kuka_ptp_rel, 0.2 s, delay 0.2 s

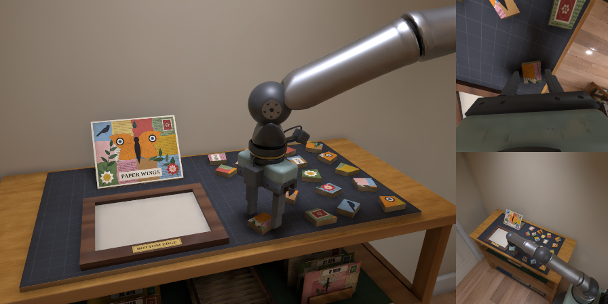R joints -12 52 -29 72 26 63 136, 678 -45 40, 0 0 -100, -41 91 0, 54. Torso joints 471. Base. Camera 942 545 449, -28 -87 -40, -95 30 1

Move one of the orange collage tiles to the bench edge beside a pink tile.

PTP_REL {A1 -0.01, A2 0.02, A3 0.01, A4 0.03, A5 0.01, A6 -0.05, A7 0.00}
